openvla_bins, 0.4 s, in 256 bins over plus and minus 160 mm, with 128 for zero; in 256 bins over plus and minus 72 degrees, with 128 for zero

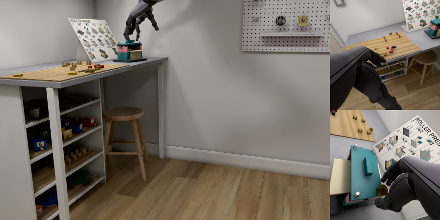R -214 -471 2133, 2 97 25, -94 10 -32, 39, tips 15 20 125, 23 73 125, 5 74 125, -11 40 66, -27 38 59. L -92 -360 1423, 17 78 60, 95 4 -32, 96, tips 15 12 123, 26 -105 124, 5 -106 125, -16 -106 122, -40 -102 103. Base. Camera 998, -1 -97 -24

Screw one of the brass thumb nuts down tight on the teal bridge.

128 127 128 127 52 109 102 128 128 128 128 128 128 128 128 128 128 128 128 128 128 128 128 128 128 128 128 128 255 128 128 128 128 128 128 128 128 128 128 128 128 128 128 128 128 128 128
